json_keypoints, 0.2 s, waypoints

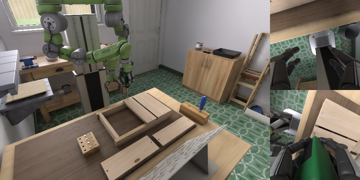R 333 134 224, 5 0 -100, 91 41 5, 19, tips 20 -16 144, 18 18 146, -18 16 145, -18 -17 145. L 164 97 97, 0 0 -100, -25 -97 0, 87, tips 19 51 146, 18 -51 147, -18 -51 147, -18 51 147. Base. Camera 1113 -312 700, -71 47 -52, 56 83 -1
{"right": {"points": [327.0, 134.0, 343.7, 315.7, 126.4, 222.9, 350.9, 142.1, 224.8], "thumb": [20.3, -16.4, 144.1], "index": [18.4, 18.2, 145.5], "middle": [-18.4, 16.5, 145.2], "ring": [-18.4, -17.0, 145.3]}, "left": {"points": [163.4, 97.3, 216.9, 150.2, 45.4, 97.0, 176.9, 148.9, 96.9], "thumb": [18.6, 51.5, 146.4], "index": [18.4, -51.5, 146.9], "middle": [-18.4, -51.4, 146.9], "ring": [-18.4, 50.9, 146.6]}, "base": [0.0, 0.0, 0.000]}

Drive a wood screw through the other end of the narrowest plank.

{"right": {"points": [326.6, 133.4, 328.7, 320.6, 128.0, 208.4, 342.3, 137.7, 209.3], "thumb": [18.5, 19.2, 120.5], "index": [18.4, -34.9, 103.5], "middle": [-18.4, -34.5, 103.2], "ring": [-18.4, 34.9, 103.3]}, "left": {"points": [163.8, 97.5, 216.9, 150.4, 45.5, 97.0, 177.2, 149.3, 96.8], "thumb": [18.6, 51.7, 146.4], "index": [18.4, -51.8, 146.9], "middle": [-18.4, -51.7, 146.9]}, "base": [-0.1, -0.2, 0.000]}
